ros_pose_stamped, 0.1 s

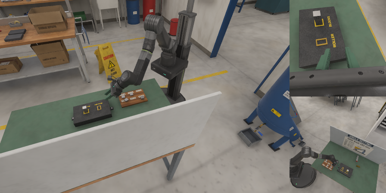R 779 28 97, 57 -48 -67, -56 -82 11, 35. Base. Camera 1087 706 816, -49 -49 -72, -70 71 -1
pose: {position: {x: 0.7789, y: 0.0276, z: 0.0974}, orientation: {x: 0.879, y: -0.251, z: 0.371, w: 0.167}}
gripper: {position: 0.0348}
base: {forward: 0.0000, left: 0.0000, turn_left: 0.000}

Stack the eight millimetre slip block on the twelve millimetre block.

pose: {position: {x: 0.7268, y: 0.0397, z: 0.0859}, orientation: {x: 0.873, y: -0.251, z: 0.386, w: 0.162}}
base: {forward: 0.0000, left: -0.0003, turn_left: 0.000}
